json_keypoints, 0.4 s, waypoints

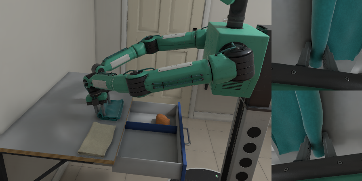R 692 -134 821, -22 0 -98, 97 3 -22, 24. L 686 25 821, -22 0 -97, -97 -2 22, 24. Base. Camera 369 1217 1523, 10 -91 -41, -99 -13 4
{"right": {"points": [718.3, -133.6, 938.2, 670.1, -134.3, 826.1, 713.2, -133.1, 816.3]}, "left": {"points": [712.5, 25.8, 938.4, 663.9, 25.0, 826.5, 707.1, 25.7, 816.5]}, "base": [0.0, 0.0, 0.000]}

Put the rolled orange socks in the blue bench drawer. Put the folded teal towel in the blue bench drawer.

{"right": {"points": [723.6, -132.6, 931.6, 668.9, -134.0, 823.8, 696.7, -133.3, 813.7]}, "left": {"points": [718.5, 25.9, 932.6, 663.3, 24.9, 825.0, 691.2, 25.3, 814.8]}}
